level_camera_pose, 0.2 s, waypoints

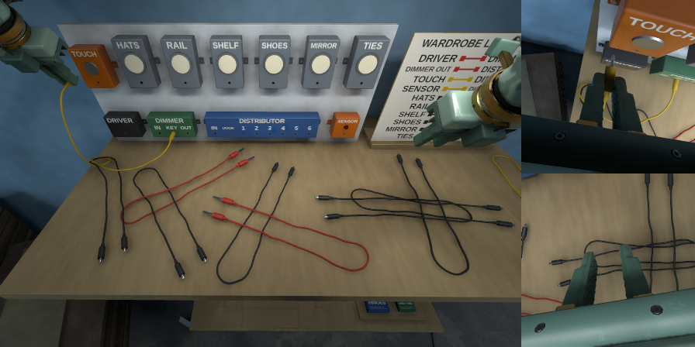R 313 262 350, -1 86 51, 100 1 0, 26. L -440 226 530, -1 86 50, 100 1 0, 10. Base. Head 0 45. Camera 468, 0 71 71, 100 0 0
R578565337499586551600501500026 L390557382499586550600501500010 B500500500 E500500

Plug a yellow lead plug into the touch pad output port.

L395559383499586550600501500000
